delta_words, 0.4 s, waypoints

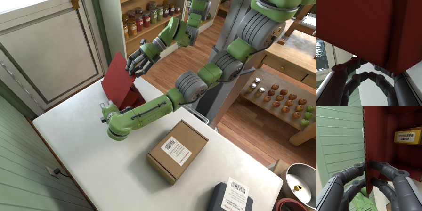R -94 498 538, -72 54 -42, 47 84 28, 0, tips 18 -6 147, 18 9 146, -18 9 146, -18 -7 146. L -214 673 461, -41 57 71, 29 82 -49, 0, tips 18 5 147, 18 -7 147, -18 -8 147, -18 5 147. Base. Camera 1623, 4 81 59, 100 -5 0

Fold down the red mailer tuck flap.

R right 13 down 18 away 9 tipnear 10 tipleft 17t500519490i500476488m500477489r500521489 L up 1 tipaway 0t500496498i500506498m500504499r500495498 B500500500
